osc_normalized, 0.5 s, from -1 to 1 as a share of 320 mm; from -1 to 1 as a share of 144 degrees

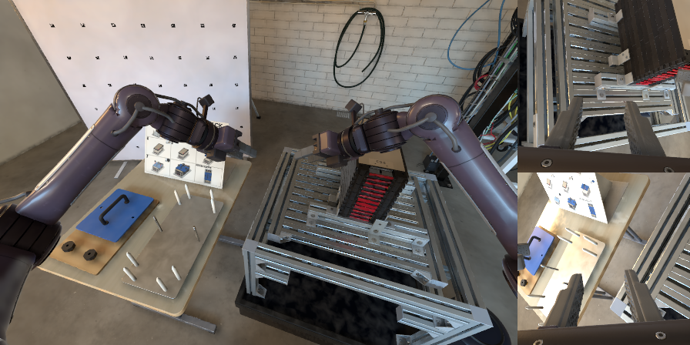R 619 -79 352, 43 61 -67, 38 -79 -48, 41. L 618 83 352, 43 -61 -67, -38 -79 48, 41. Base. Camera 140 9 722, 74 6 -67, 8 -100 0

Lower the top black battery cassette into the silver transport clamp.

[0.001, -0.004, -0.001, 0.000, 0.000, 0.000, 0.26, 0.000, -0.005, 0.000, 0.000, 0.000, 0.000, 0.25, 0.261, -0.362, -0.060]
